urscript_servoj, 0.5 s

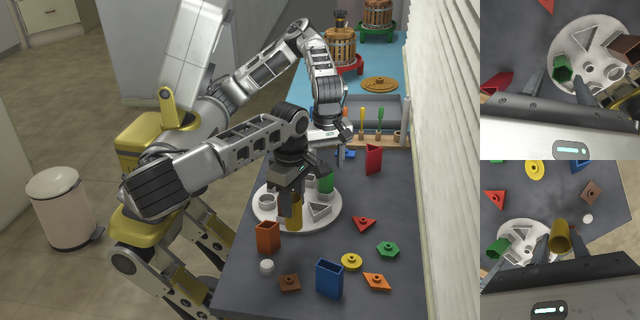R joints 137 39 -112 110 -54 87 -99, 367 -143 138, 0 0 -100, -30 -95 0, 38. L joints 127 23 -108 99 124 -84 6, 397 58 109, -1 1 -100, -89 -46 0, 56. Torso joints 221. Base. Camera 586 -871 765, -34 76 -55, 93 35 -10
servoj([2.3826, 0.6762, -1.9555, 1.9216, -0.9444, 1.5269, -1.7283]) # right
rq_move(167) # right
servoj([2.2207, 0.3938, -1.8933, 1.7264, 2.1578, -1.4594, 0.1039]) # left
rq_move(125) # left
set_torso([0.221])
set_base([0.000, 0.000, 0.0000])

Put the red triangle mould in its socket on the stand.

servoj([2.5001, 0.4825, -1.8199, 1.9320, -0.7388, 1.5184, -1.5178]) # right
rq_move(177) # right
servoj([2.2217, 0.5288, -1.8884, 1.5487, 2.1227, -1.6309, -0.2720]) # left
rq_move(118) # left
set_base([0.000, 0.000, 0.0001])
